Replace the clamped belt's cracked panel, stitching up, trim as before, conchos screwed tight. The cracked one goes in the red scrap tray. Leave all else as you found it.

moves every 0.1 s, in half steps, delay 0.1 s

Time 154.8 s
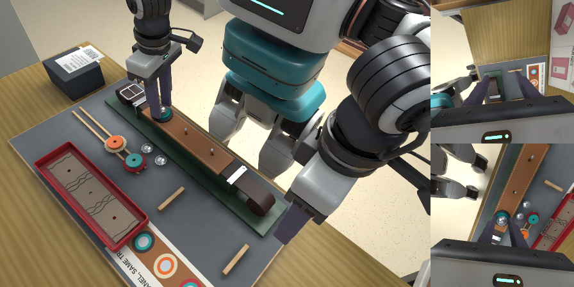C553 R477627370500600499465499406035e436549432 L540603293500600500433500426074e609560309

R500500500500390500500
R500500500502390501500e498512496
R500500500502388501500
R502500501500388500500
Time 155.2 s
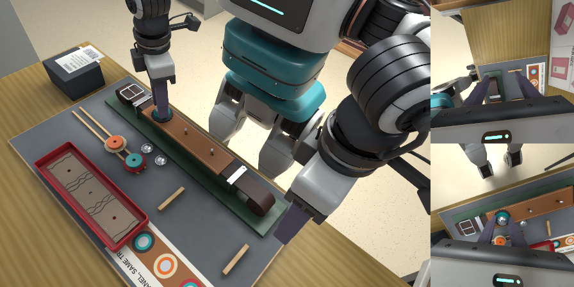C553 R477627370500600500546500411035e434552432 L540603293500600500433500426074e609560309

R500500500500390500500e497512501
R500500500500390500500
R500500500500388500500
R500500500500388500500e499508497
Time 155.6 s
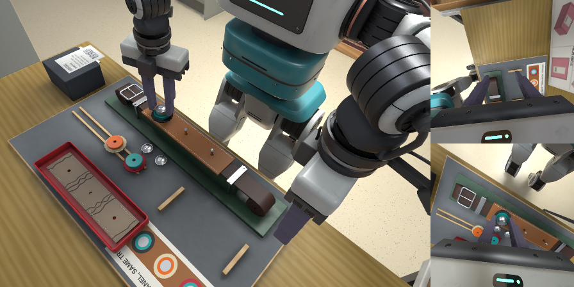C553 R477627370501600500597499475035e434555432 L540603293500600500433500426074e609560309

R500500500500414500500
R500500500500458500500
hold
hold
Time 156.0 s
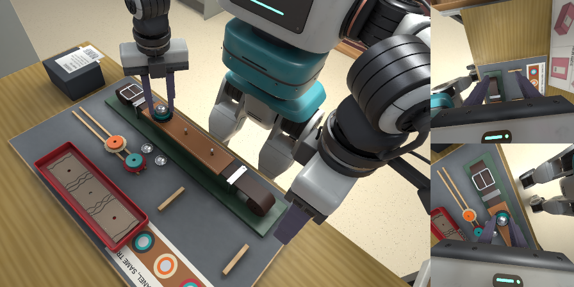C553 R477627370501600500597499525035e434557432 L540603293500600500433500426074e609560309

R500500500500502500484
hold
hold
hold
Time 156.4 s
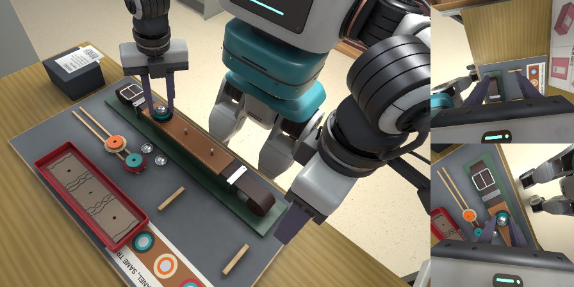C553 R477627370501600500597499524035e434557432 L540603293500600500433500426074e609560309

hold
hold
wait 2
R500500500502524501500
R500500500502568501500
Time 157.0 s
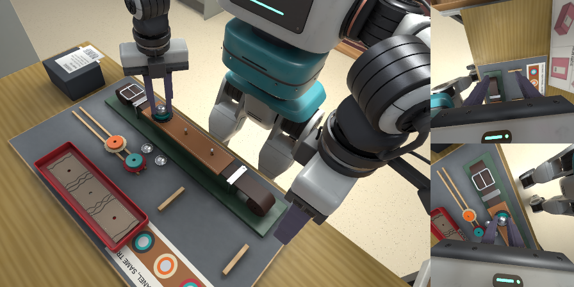C553 R477627370501600500597499524025e434557432 L540603293500600500433500426074e609560309

R500500500500600500500
R500500500499610502500e503482502
R500500500499612502500
R500500500500612500500
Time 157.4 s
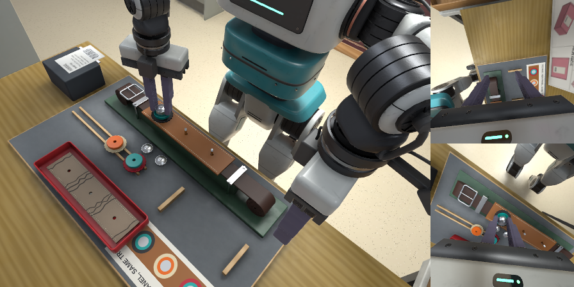C553 R477627370501600500592499461025e434555432 L540603293500600500433500426074e609560309

R500500500500610500500
R500500500500610500500e505482499
R500500500500612500500
R500500500500612500500
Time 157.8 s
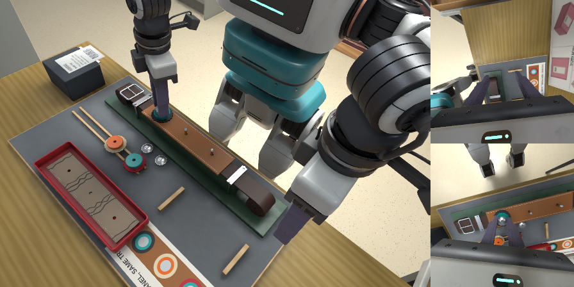C553 R477627370500600499533499406025e435552432 L540603293500600500433500426074e609560309

R500500500500612500500
R500500500500610500500e507480500
R500500500500610500500
R500500500500612500500
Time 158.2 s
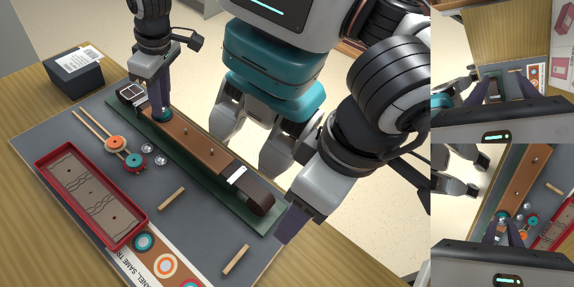C553 R477627370500600500443499418025e436548432 L540603293500600500433500426074e609560309

R500500500500612500500
R500500500500612500500e509476501
R500500500500612500500
R500500500500610500500
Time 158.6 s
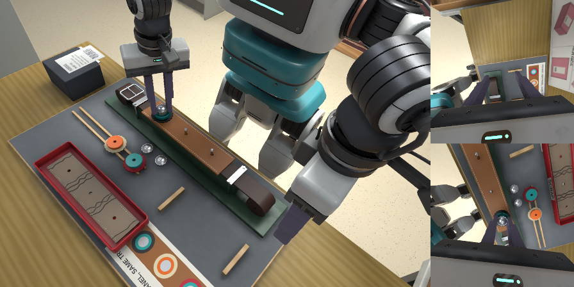C553 R477627370500600500401500487025e438543432 L540603293500600500433500426074e609560309

R500500500500610500500
R500500500500612500500e512476500
R500500500500612500500
R500500500500610500500
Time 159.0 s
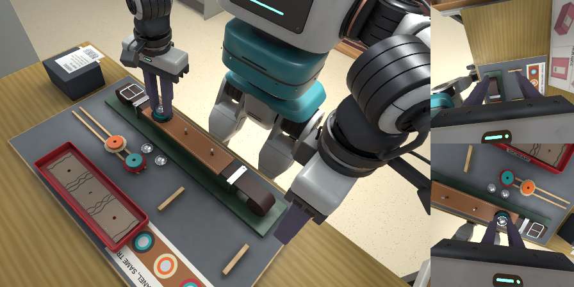C553 R477627370500600500424500565025e440539432 L540603293500600500433500426074e609560309

R500500500500610500500
R500500500500612500500
R500500500500612500500e520468498
R500500500500610500500
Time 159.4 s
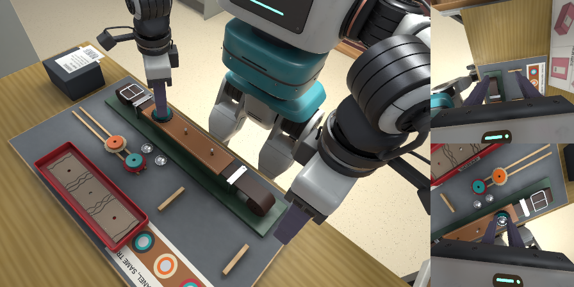C553 R477627370500600500487500599025e442536432 L540603293500600500433500426074e609560309

R500500500500586500510
R500500500502542501500
hold
R500500500500500500500
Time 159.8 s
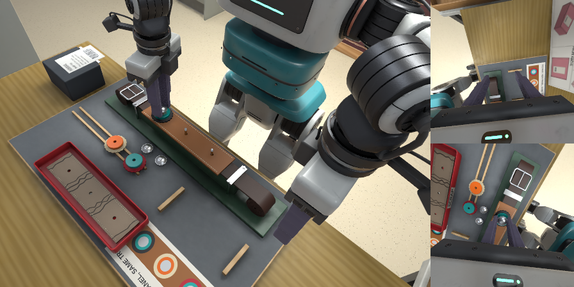C553 R477627370500600500545499589025e445530432 L540603293500600500433500426074e609560309

hold
R500500500500500500500
hold
hold
R500500500500454500500
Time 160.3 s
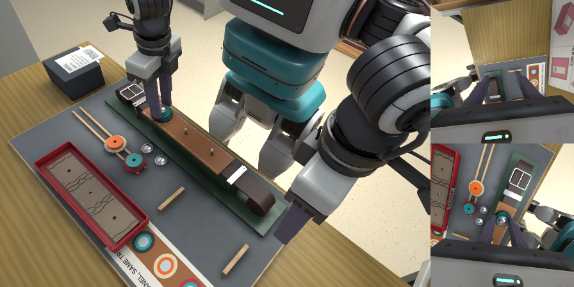C553 R477627370500600500545499589035e445530432 L540603293500600500433500426074e609560309

R500500500500406500500
R500500500500390500500
R500500500500390500500
R500500500500390500500
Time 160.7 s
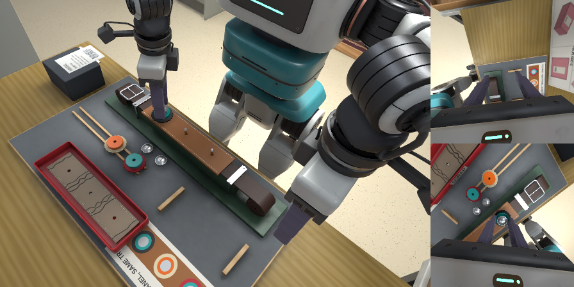C553 R477627370500600501492499600035e442535432 L540603293500600500433500426074e609560309

R500500500500388500500e487520502
R500500500500388500500
R500500500500390500500
R500500500500390500500
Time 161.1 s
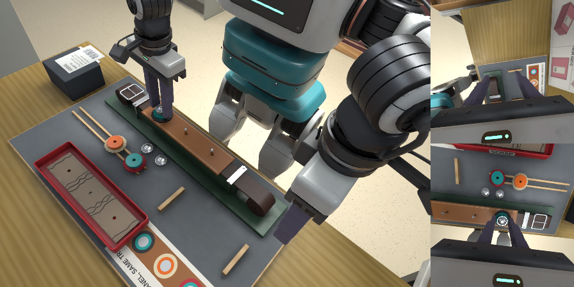C553 R477627370499600500421499561035e439540432 L540603293500600500433500426074e610560309

R500500500500388500500e492518502
R498500499500388500500
R500500500501390498500
R500500500501390498500
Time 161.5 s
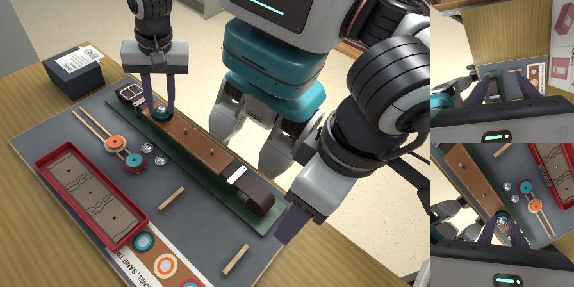C553 R477627370499600500402499482035e437544432 L540603293500600500433500426074e609560309

R500500500500390500500e495512501
R500500500500388500500
R500500500500388500500
R500500500500390500500
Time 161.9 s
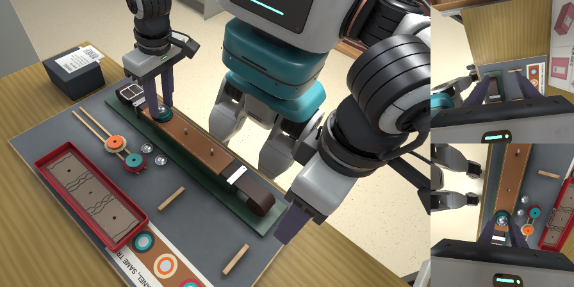C553 R477627370500600500447500415035e436548432 L540603293500600500433500426074e609560309

R500500500500390500500e496514500
R500500500500388500500
R500500500500388500500
R500500500500390500500e498510499
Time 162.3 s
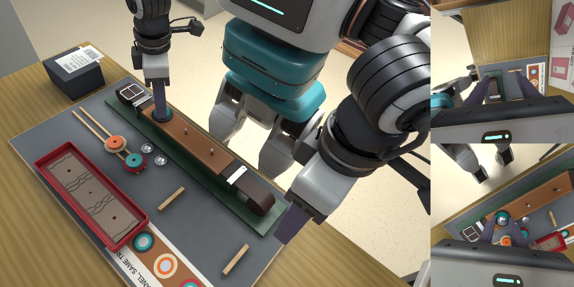C553 R477627370500600499527499404035e435552432 L540603293500600500433500426074e609560309

R500500500500390500500
R500500500500388500500
R500500500502388501500
R500500500502390501500e501506494
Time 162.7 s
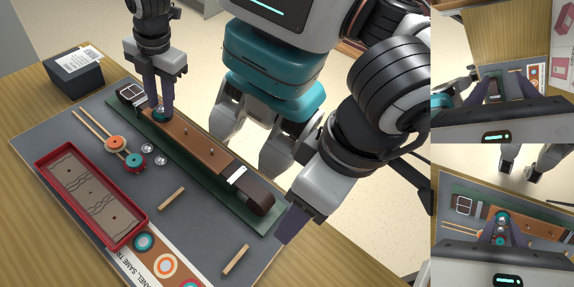C553 R477627370501600500590499456035e434555432 L540603293500600500433500426074e609560309

R500500500500398500500
R500500500500434500500
R500500500500476500500
hold
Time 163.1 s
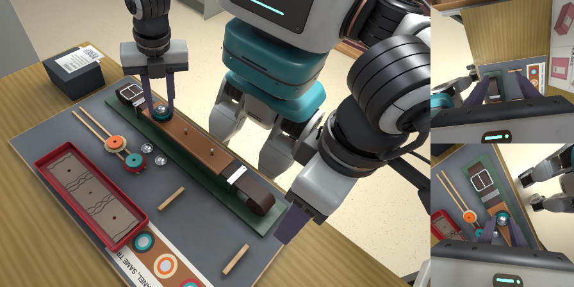C553 R477627370500600500597500524035e434557432 L540603293500600500433500426074e609560309

R500500500500500500483
hold
hold
hold
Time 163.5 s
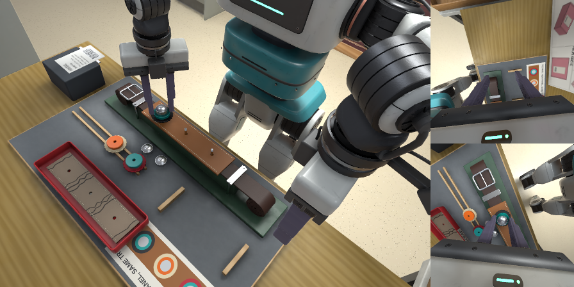C553 R477627370500600500597500525034e434557432 L540603293500600500433500426074e609560309

R500500500
hold
R500500500500508500500
R500500500500548500504
R500500500500588500500
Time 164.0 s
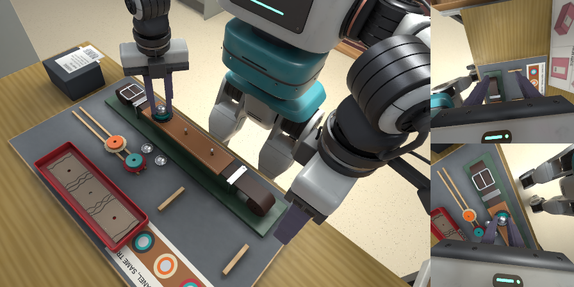C553 R477627370501600500597499523026e434557432 L540603293500600500433500426074e609560309

R500500500500606500500
R500500500500610500500e503482502
R500500500500612500500
R500500500500612500500
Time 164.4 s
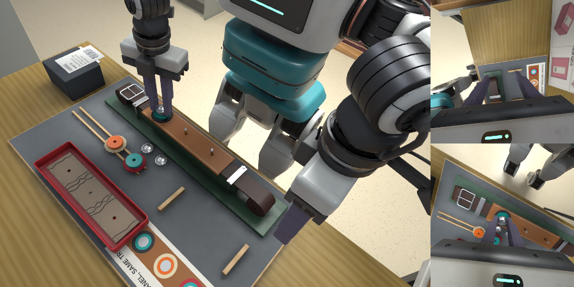C553 R477627370501600500588499452026e434555432 L540603293500600500433500426074e609560309

R500500500500612500500
R500500500500610500500e505482499
R500500500500610500500
R500500500500612500500
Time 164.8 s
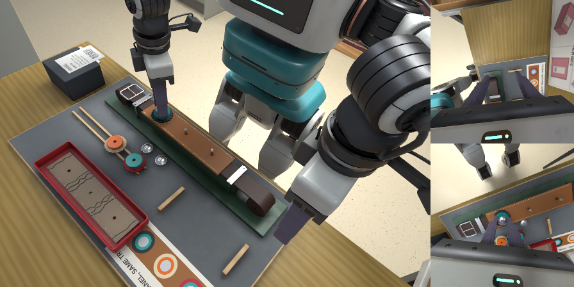C553 R477627370501600499523499403026e435552432 L540603293500600500433500426074e609560309

R500500500502612501500
R500500500500612500500e508480498
R500500500500612500500
R500500500500610500500
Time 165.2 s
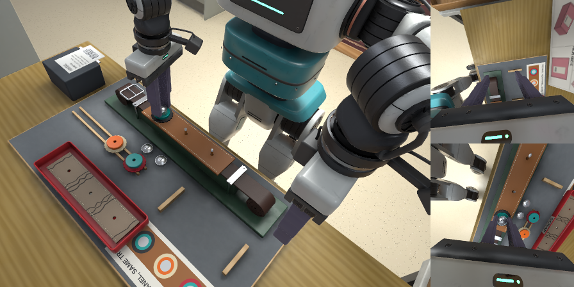C553 R477627370500600500443500418026e436548432 L540603293500600500433500426074e610560309

R500500500500610500500
R500500500500612500500e510478499
R500500500500612500500
R500500500500612500500
